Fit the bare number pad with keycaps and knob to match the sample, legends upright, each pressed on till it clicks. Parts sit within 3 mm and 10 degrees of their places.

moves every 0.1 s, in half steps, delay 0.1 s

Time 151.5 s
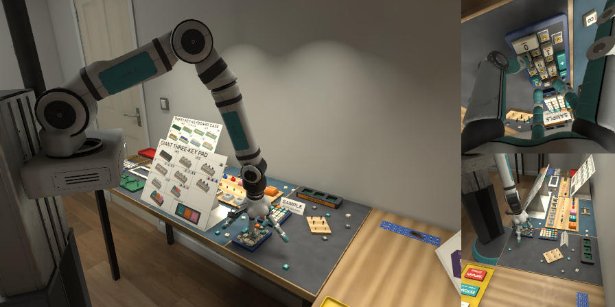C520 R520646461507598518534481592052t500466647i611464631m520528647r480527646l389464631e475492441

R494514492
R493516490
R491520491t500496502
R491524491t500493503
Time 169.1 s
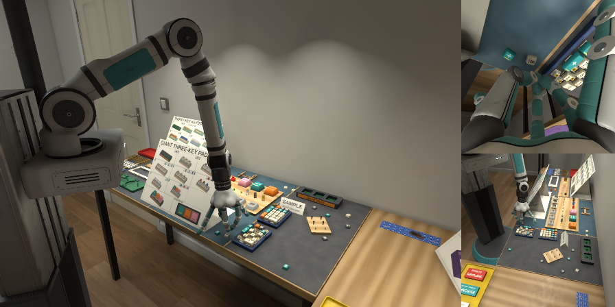C520 R495647466511598482551479417000t500494642i603466637m506506644r493506644l398467639e464487463

R497526499t500494503i508498493m501505502r499504502l489497491
R498524501t500496502i510497492
R499518498i510497491l490497492
Rt500499501i509497492m500500501l495498495
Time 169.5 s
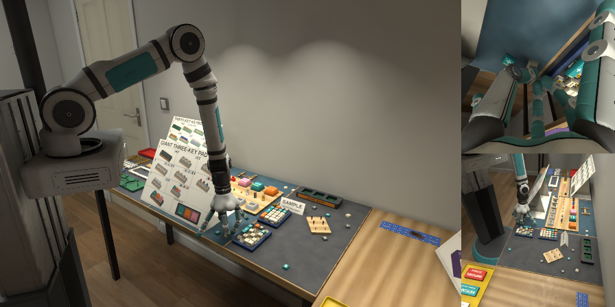C520 R495652466511598482551479417009t500488646i606466636m507510646r492510646l390465632e466492464

R498502496
hold
R499500498i502499498l497499497
R499500503
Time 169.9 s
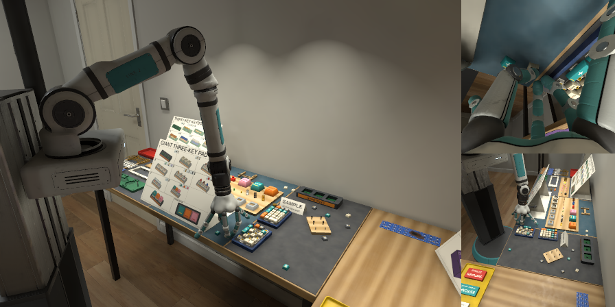C520 R495652466511598483552479417009t500488646i613463629m508510647r492510646l390464632e466492464

R502500508
R502500512t500497502
R501500515
R503500514t500496502
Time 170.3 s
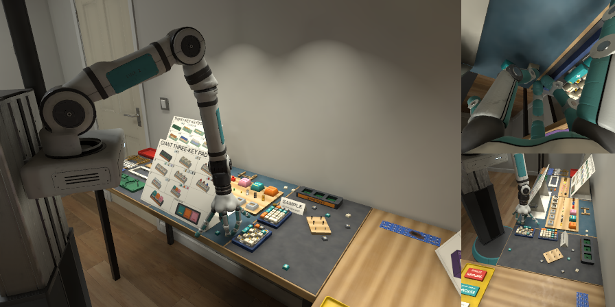C520 R495652468511598482551479417008t500489646i613463629m508510647r492510646l389464630e466493466

R503500510
R500500504t500495502
R498500501
hold
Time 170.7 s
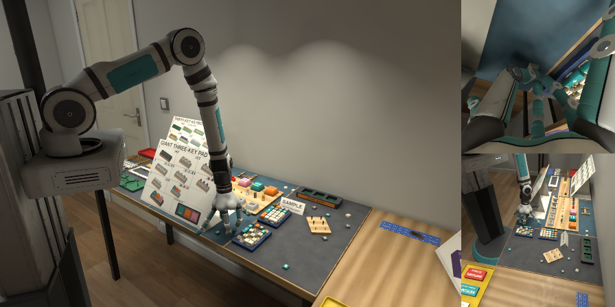C520 R496652471511598482551479417009t500489646i613463629m508510647r492510646l388464630e465493467

R499498498t500495503
R499490498
R498480496
R496474488t500499500
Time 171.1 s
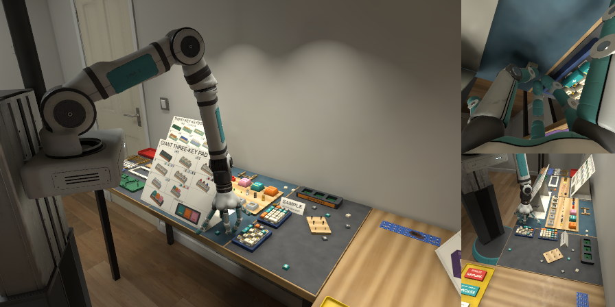C520 R496651471511598482552479417012t500484648i613463629m508510647r492510646l388464630e465491466

R494472480t500502499
Rt500503498
R497494495
hold
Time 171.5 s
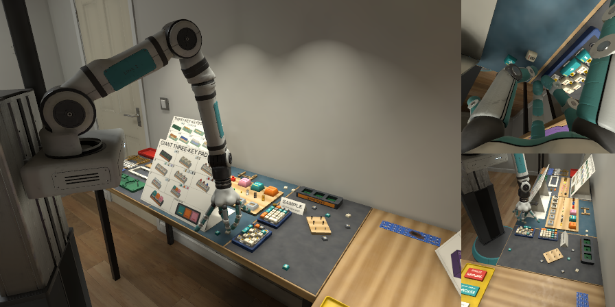C520 R495647468511598483552479417011t500486647i613463629m508510647r492510646l388464630e464488464

hold
R497498499500498500500t500497500m502503500r498503501
R496498502503496501500t500493500m504506500r496506501
R495500507507490505500t500490500m506509500r495508500
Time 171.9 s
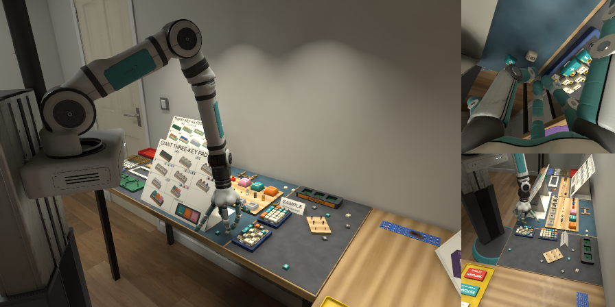C520 R495647469511598483552480417012t500486647i613463629m508511647r491511647l388464630e464488464

R492502511515486510500t500489500m507510500r494510500
R494502510517488511500t500489500m507510500r493510500
R497502504516492510500t500488500m508510500r492510500
R497502499515496510500t500492500
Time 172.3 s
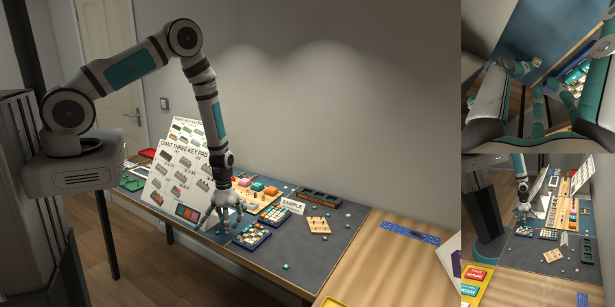C520 R494648472505600493560491421038t500473647i613463629m515521647r484522646l388464630e465487461

R499502498512498510500
R500500500507498505500
hold
hold
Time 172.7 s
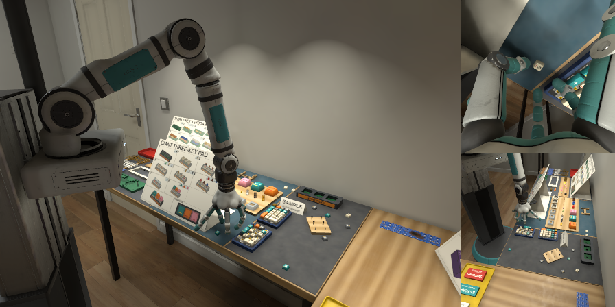C520 R494648472500600500562500421051t500466647i613463629m520527647r480527646l388464630e467488459

R497510499t500501500m499499500r501500500l499500499
R496522500t500505500m497496500r503497500
R496526500t500508500m495493500r505494500
R497524499t500510500m493492500r506492500
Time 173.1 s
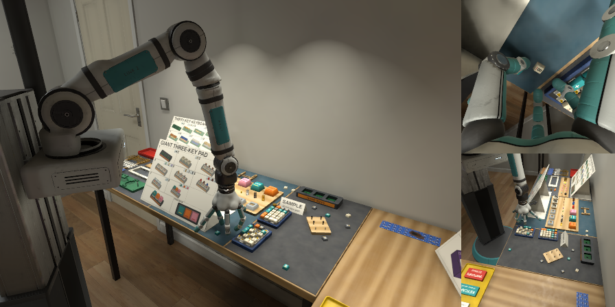C520 R493651472500600500562500421047t500469647i613463629m519526647r481526646l389464631e468491460

R497516499t500511500m493491500r507491500l498499498
R499508498t500511500m493490500r507490500
R498502496t500511500m493490500r507490500
R498500496t500502499i499500501m499498499r501499499
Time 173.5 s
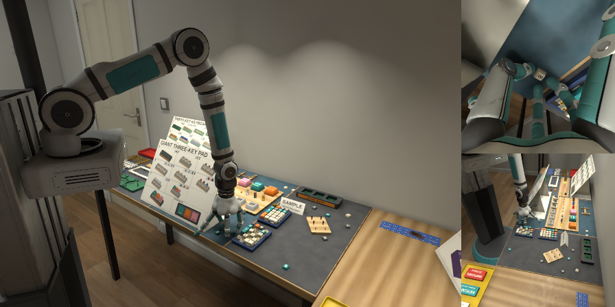C520 R493655473500600500562500421022t500482647i613463629m511516647r488516647l389464631e469494460

Rt500502499m498498499r501499499l500500499
Rt500502499i498501502m498498499r501499499l501500500
Rm498498500
hold
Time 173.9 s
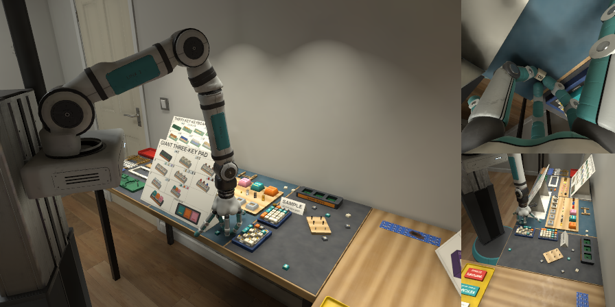C520 R493655472500600500562500421015t500485646i612464630m509512647r490513646l391465633e469494460

hold
Rl496499497
R499496498
hold
R499494498m499498499
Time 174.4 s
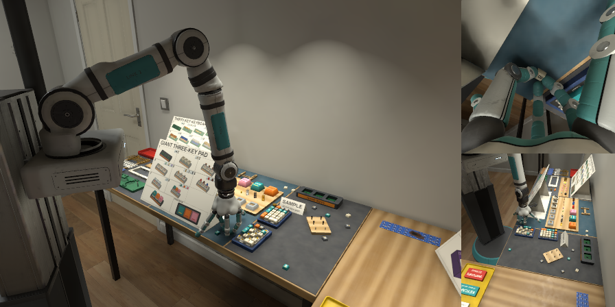C520 R493655472500600500562500421013t500486646i611464631m508512647r491512646l391465633e469494460

R499486498
R499476498
R499464498
R498460496
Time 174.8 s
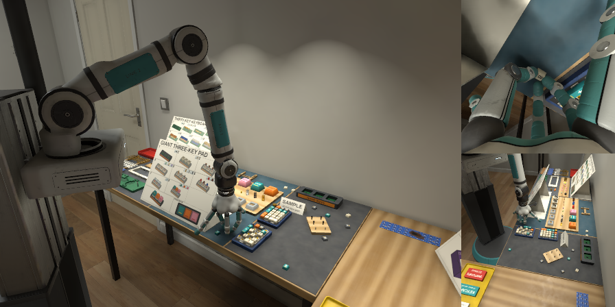C520 R493651473500600500562500421013t500486646i611464631m508512647r491512646l391464632e467489459

R498472496
hold
hold
hold
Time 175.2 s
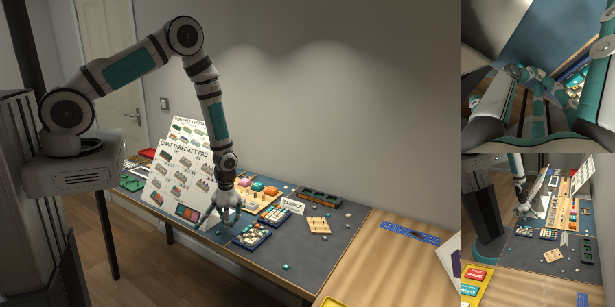C520 R493647472500600500562500421013t500486646i611464631m508512647r491512646l391464632e466487459

R501482497
R503466496
R506464495
R512474494
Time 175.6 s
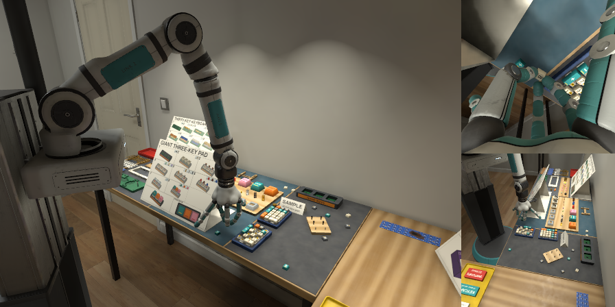C520 R494642472500600500562500421013t500486646i611464631m508512647r491512646l391464632e464482457

R522482491
R528490488
R534494487
R535498484502496499500
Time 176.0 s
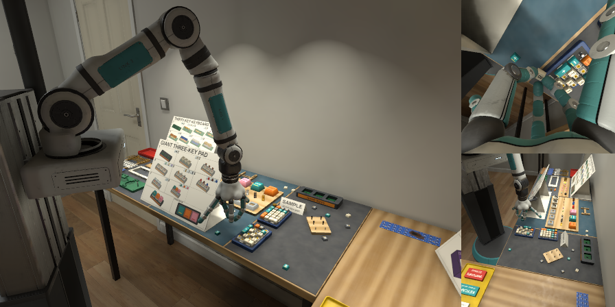C520 R499639470500600500562500421013t500486646i611464631m508512647r491512646l391464632e465482454

R536500486502474499500
R536498486500448500500
R536498486500426500500
R536498486499412498500
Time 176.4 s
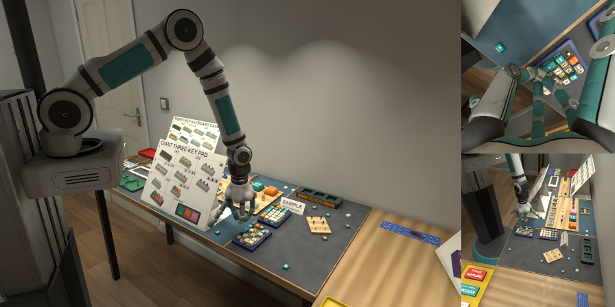C520 R507639468500600500581501441013t500486646i611464631m508512647r491512646l391464632e468484451

R535498484499406498500
R536498486502404499500m500498499
R536502486502410499500
R531506486500420500500
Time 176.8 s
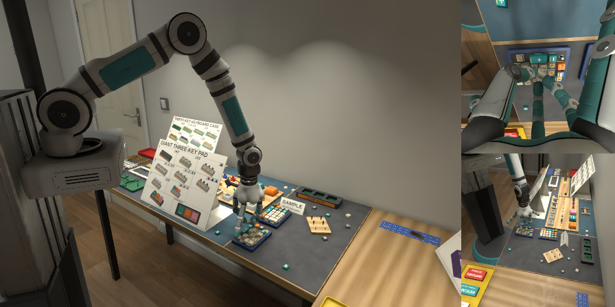C520 R515639465500600501600500507013t500486646i611464631m508512647r491512646l391464632e470487449

R521514489499436498500
R516518492499454498500m499498499
R509524495500472500500
R503526496500486500500
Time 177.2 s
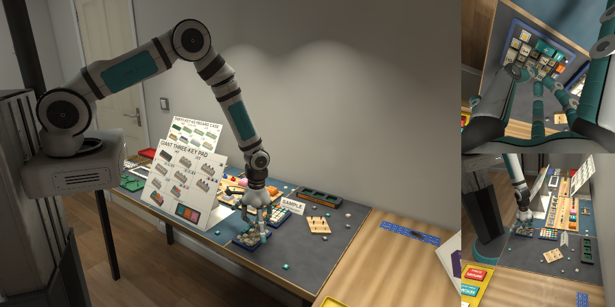C520 R520643463500600500588500548013t500486646i611464631m509512647r491512646l391464632e473492448

R501516497
R499504498
hold
hold
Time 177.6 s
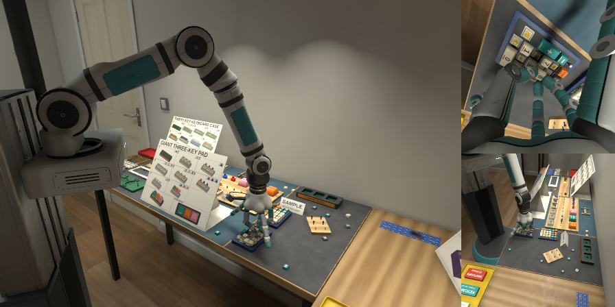C520 R521646463500600500586500551013t500486646i611464631m509512647r491512646l391464632e474494448

R499502498
R496504497
R496508497
R499510498
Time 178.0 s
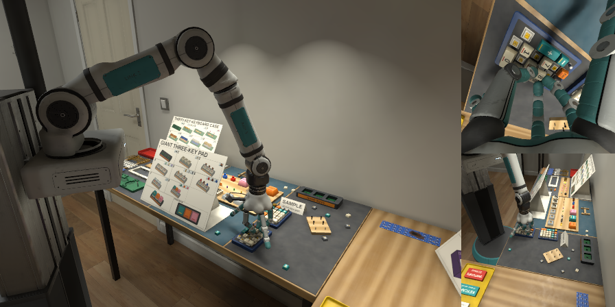C520 R520647463500600500586500551013t500486646i611464631m509512647r491512646l391464632e474495449

hold
R499500498
hold
hold
Rt500501500m499499499l499500499
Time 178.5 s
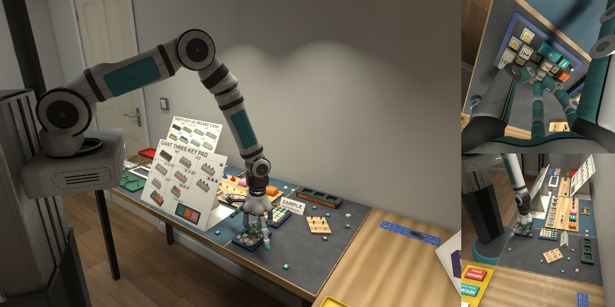C520 R520648463500600500586500551013t500486646i611464631m509512647r492512646l391464632e475495449

Rt500499500m500499500l499500500
Rm500501500
Rm501501500r499501500
Rt500498500m501501500r499502500l500499500
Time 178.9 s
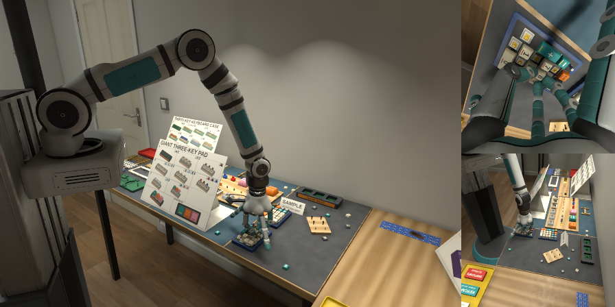C520 R520648463500600500586500551014t500485646i611464631m509513647r492512646l391465632e475495449

Rm501501500r498502500l502500502
Rt500493500m503504500r496506500l501500501
Rt500492500i501500499m504505500r494508501l498500499
Rt500492501m503504500r494508502l497499497
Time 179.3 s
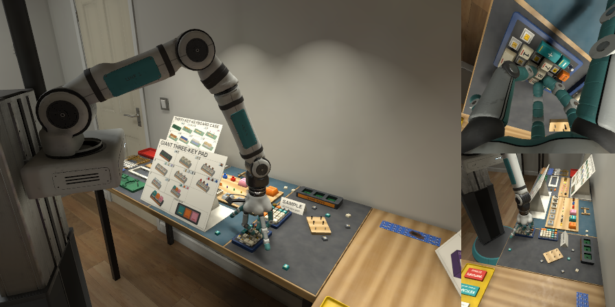C520 R520648463500600500586500551022t500480646i611464631m511515647r489515645l391464633e475495449

Rt500494501i501499498r495507502l496499496
R499494498t500496501i501499499r496505502
R499484498
R499482498r499502501
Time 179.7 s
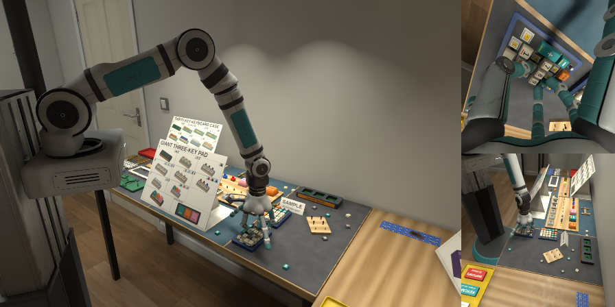C520 R520647463500600500586500551033t500475647i613463629m513518647r484522647l388463630e474494449

Rt500503500r502498500
Rr503496500
hold
Rt500502500
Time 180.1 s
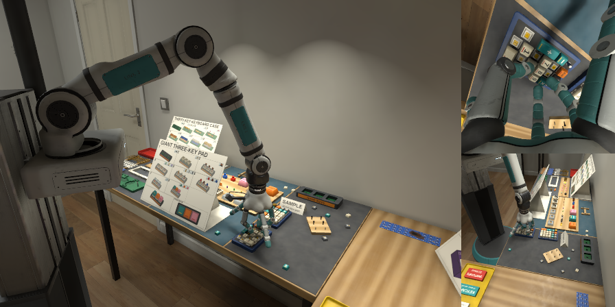C520 R520646463500600500586500551030t500477647i613463629m513518647r486519647l388463629e474493448

R499494498500498500500t500497500m503504500r499502500
R500488500500496500500t500493500m505506500r496505500
R505486506504492498500t500489500m506509500r494508500
R514488513507486492500t500491500m505507500r495507500
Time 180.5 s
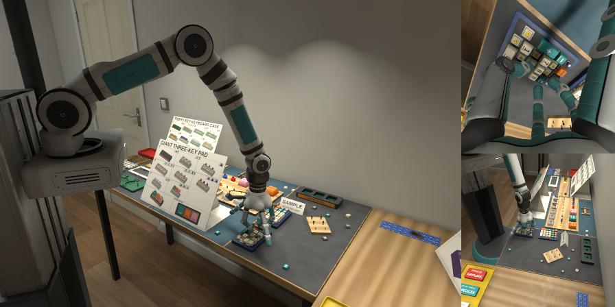C520 R521644464501600501584499554040t500471647i613463629m516522647r484522647l388463629e473492448

R518492518509482486500
R517496520510482485500
R514498518513484486500
R507500510513490486500
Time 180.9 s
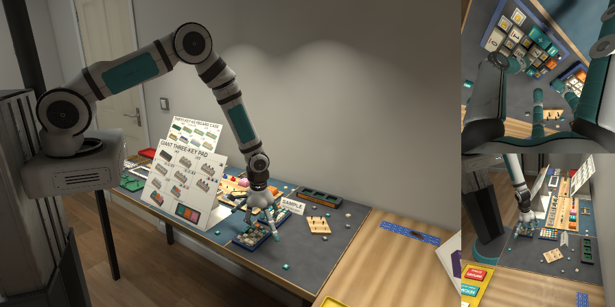C520 R525643469510599509576487564051t500466647i613463629m519527647r480527647l388463629e473491448

R503504501510496488500
R501508497
R499512498
R497514499
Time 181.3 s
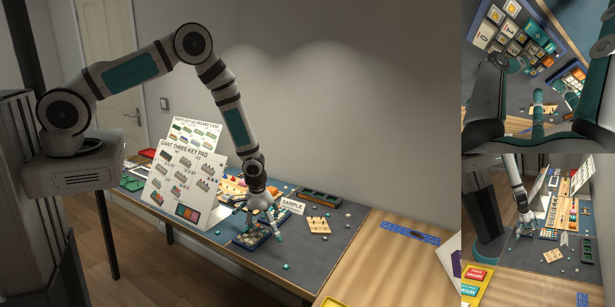C520 R526645469514598514574480565051t500466647i613463629m520527647r480527647l388463629e474492448

R495514496
R492514493
R489518492
R489522492t500495502
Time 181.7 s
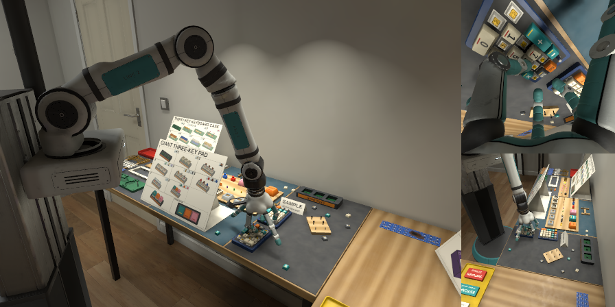C520 R525648468514598513574480565047t500472644i613463629m520527647r480527647l388463629e474494447

R490524494t500492504
R491528496t500487506
R494530497t500483508
R495534498t500478510
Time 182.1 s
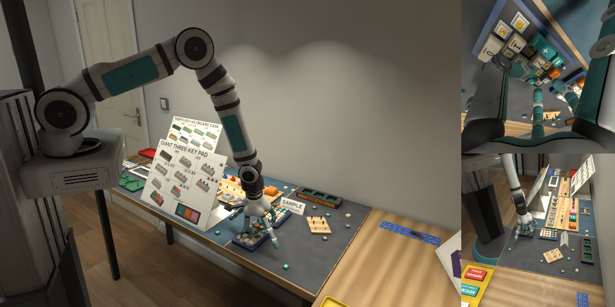C520 R523650467514598513574480565041t500481639i613463629m520527647r480527647l388463629e475495447

R496534500t500473512
Rt500468513
R502524504t500464514m501498499
R506510508t500459514
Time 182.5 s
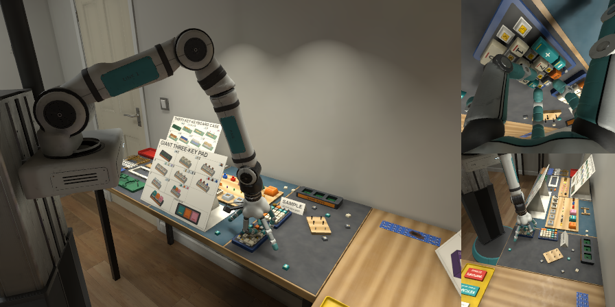C520 R522650467515598513574480565041t500483637i613463629m520528647r480527647l388463629e475495447

R513496511t500456514
R515490512t500458511
R509484509t500462508
R501474502
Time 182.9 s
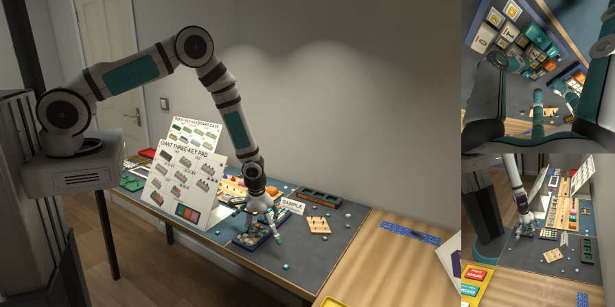C520 R526646470514598513574481565059t500455649i613463629m520527646r480527647l388463629e474493448

R502468495t500482501m500501500
R508464489t500497500
R511472490t500520498
R505486493t500526496
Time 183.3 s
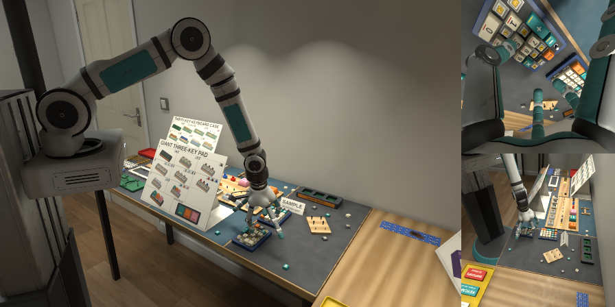C520 R527640468514598514574480565068t500442651i613463629m520528646r480527647l388463629e472488446

Rt500523496
Rt500513497
hold
hold
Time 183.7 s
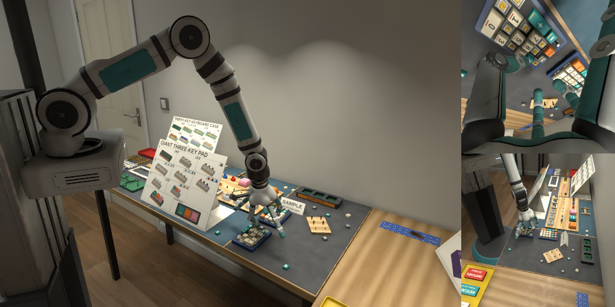C520 R528639468514598514574480565052t500466647i613463629m520528646r480527647l388463629e472488446

R499498498
Re496502500
hold
R497496499e493504499
Re490506498
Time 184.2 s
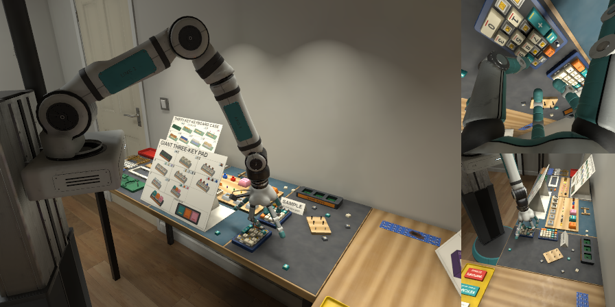C520 R528639468515598514574480565052t500466647i613463629m520528646r480527647l388463629e471488446

Re489510497
Re487508498
Re487510498
Re485510497
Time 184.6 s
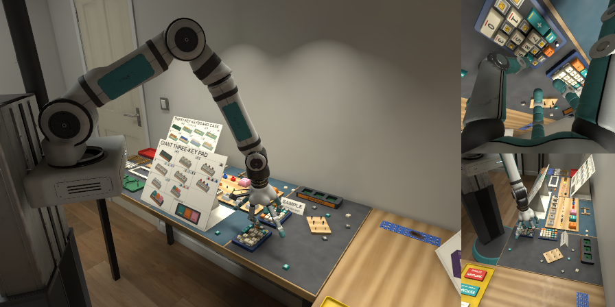C520 R528639468515598514574480565052t500466647i613463629m520528646r480527647l388463629e468490445

Re484512495
Re482514496
Re481514494
Re481516494
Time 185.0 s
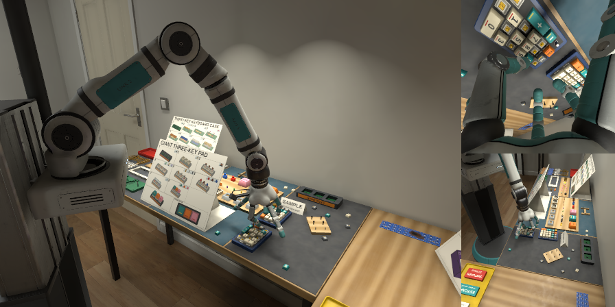C520 R528639468515598514574480565052t500466647i613463629m520528646r480527647l388463629e464493444

Re479516495
Re479518495
Re479518495
Re479518495
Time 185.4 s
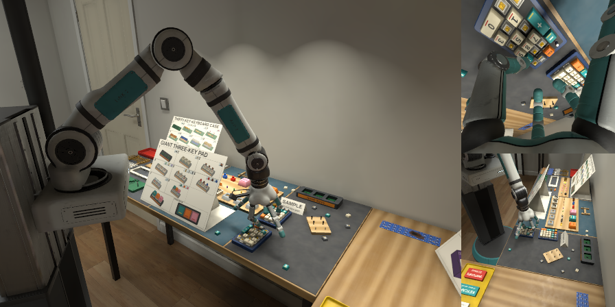C520 R528639468515598514574480565052t500466647i613463629m520528646r480527647l388463629e459496442

Re479518495
Re479520495
Re479520495
Re479522495
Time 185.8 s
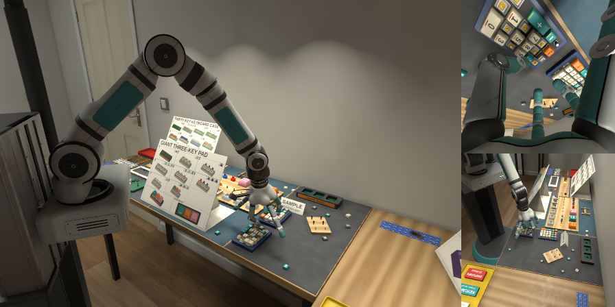C520 R528639468515598514574480565052t500466647i613463629m520528646r480527647l388463629e454500441

Re479522495
Re479522495
R499500498e481524494
Re484522495
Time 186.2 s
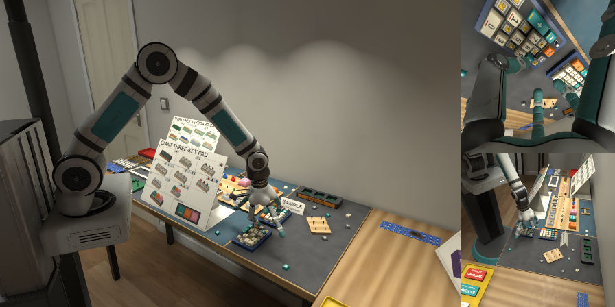C520 R528639468515598514574480565052t500466647i613463629m520528646r480527647l388463629e450505440

Re487518496
Re489514497
Re492512497
R499500498
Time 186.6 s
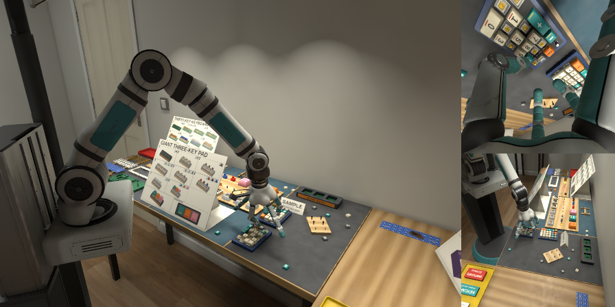C520 R528639468514598514574480565052t500466647i613463629m520528646r480527647l388463629e447508439

Re497508499
hold
hold
hold
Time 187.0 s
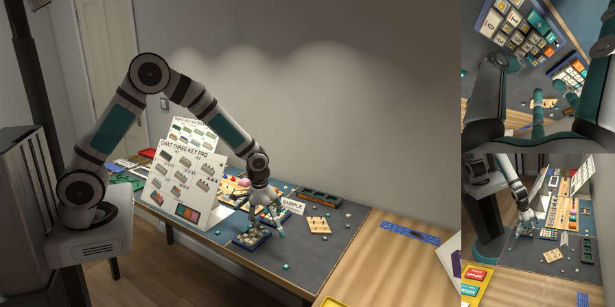C520 R528639468515598514574480565052t500466647i613463629m520528646r480527647l388463629e446509439

hold
R496500497500498500500t500503500m499499501r502497500
R490500498498492501500t500506500m497496501r504494500
R478500500494480505500t500509500m495493500r506491499
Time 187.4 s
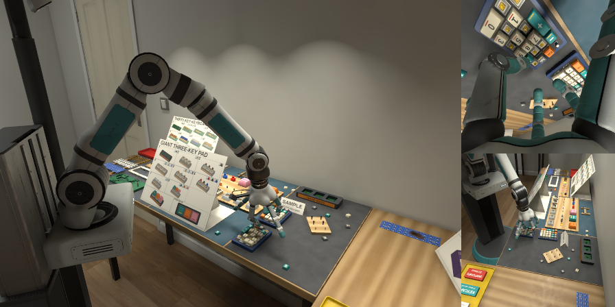C520 R527639468514598513572481567048t500468647i613463629m520527647r482525647l388463629e446509439

R466500504489464508500t500511500m493491500r507490500
R449502506487444509500t500512500m493490500r507490500
R430504509486428507500t500512500m493490500r507491500
R420506510483416507500t500506499m493491499r504495499
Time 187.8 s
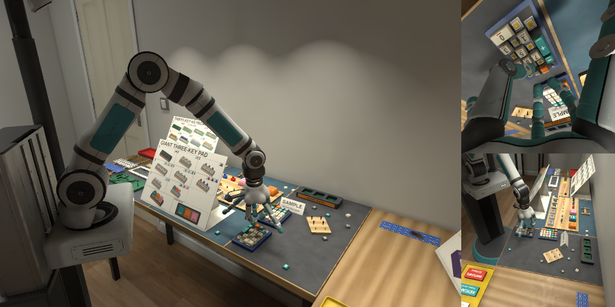C520 R516640470504600507541492591022t500482647i613463629m512517647r489514648l388463629e443507441

R416506512485412506500t500505499m496495499r503496499
R424504510500420509500m498498498r502497498
R435502505515430512500t500509496i498501502m496495496r505493496l503501503
R442502501522436516500t500501500i500500499m499499500r501499500l499500500
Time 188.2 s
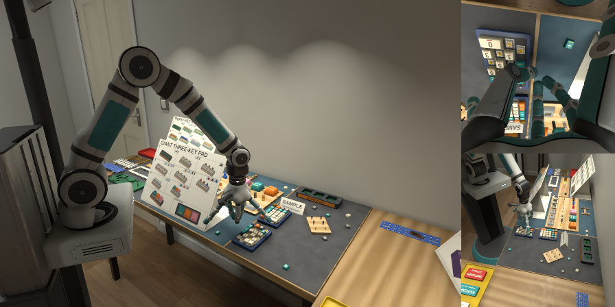C520 R499641472495600506482493598009t500488646i612463630m508511645r493510646l388464630e438504441

R443502503526438516500t500505497i499501501m497496498r503496497l502501502
R444504505531438516500t500508495i497501503m494492496r506493495l505502504
R451508501534446514500t500497502i502500499m500500501r499502501l499500499
R459514499538456516500t500500501i499500500m499500500r502500500l497499497
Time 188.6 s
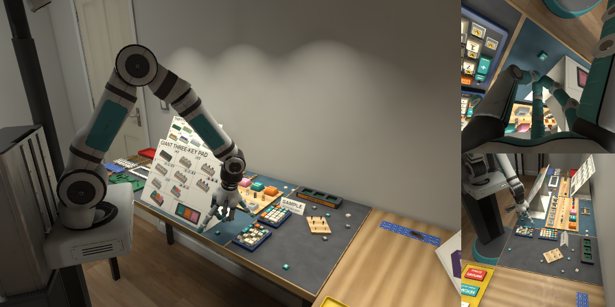C520 R487642473478595521444470577000t500493643i611464631m507507644r494506644l394466635e439504439

R470518498530468514500t500494504i502499498m501504502r499505503l496498497
R484518499516480505500i502499498l496498496
R490514498
Rl497499497
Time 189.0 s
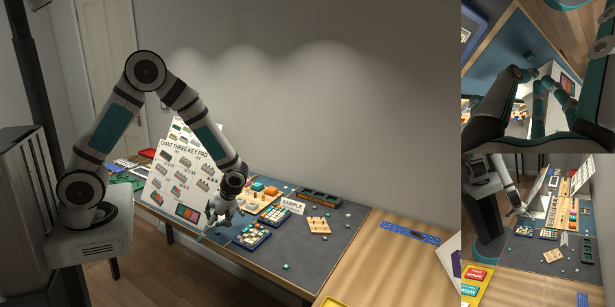C520 R482646474468590530435456562009t500488646i612463630m508510646r493510647l389464631e445507438

R498500496500500500500
hold
R499500498
hold
hold
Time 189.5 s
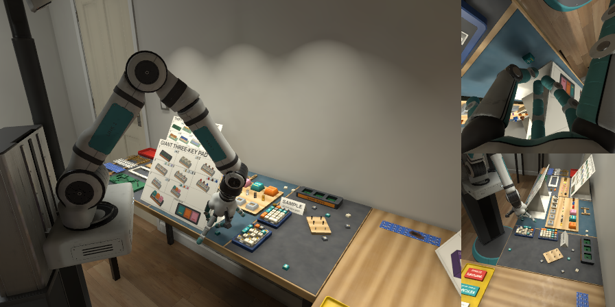C520 R482647474468590530435456562010t500487647i613463629m508511646r493510647l388463629e445508438

R499500498
hold
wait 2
R499512498
R499524498
